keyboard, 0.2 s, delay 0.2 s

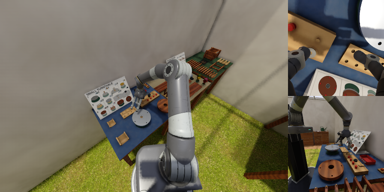R -36 788 615, -2 100 -4, -46 -4 -89, 84, tips 0 -62 176, 30 125 157, 0 45 175, -30 124 157. Base. Camera 1703, 0 75 66, 100 0 0

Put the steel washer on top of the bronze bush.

> a2 f16 w27 e3 x24 thumb 0 5 -3
